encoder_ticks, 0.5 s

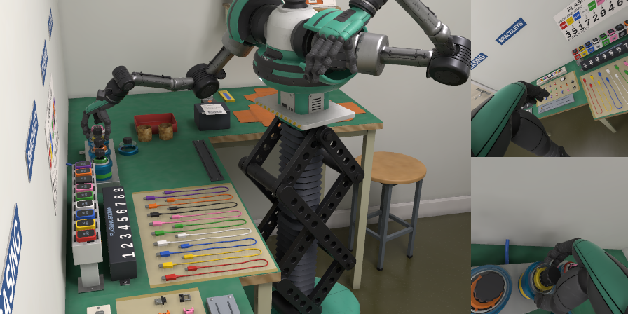R joints 24 32 -17 97 3 -92 64, 526 -351 902, -1 1 -100, 63 -78 -1, 51, tips 15 13 124, 24 79 126, 6 80 125, -10 40 58, -21 40 52. L joints 97 123 -49 119 111 -92 3, 236 477 1279, 0 0 -100, -100 0 0, 96, tips 15 12 123, 21 -106 124, 4 -106 125, -13 -107 122, -28 -104 102. Torso joints 329. Base. Camera 1032 1515 1634, -44 -81 -39, -88 48 0
2316,2411,1856,3150,2083,1001,2776,51,15,13,124,24,79,126,6,80,125,-10,40,58,-21,40,52,3147,3451,1487,3404,3311,1005,2077,96,15,12,123,21,-106,124,4,-106,125,-13,-107,122,-28,-104,102,329,0,0,2048

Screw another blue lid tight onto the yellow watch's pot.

2451,2250,1866,2946,1883,763,3098,36,16,43,118,23,64,123,6,64,122,-10,42,56,-21,41,52,3149,3454,1488,3406,3313,1004,2077,96,15,12,123,21,-106,124,4,-106,125,-13,-107,122,-28,-104,102,329,0,0,2048
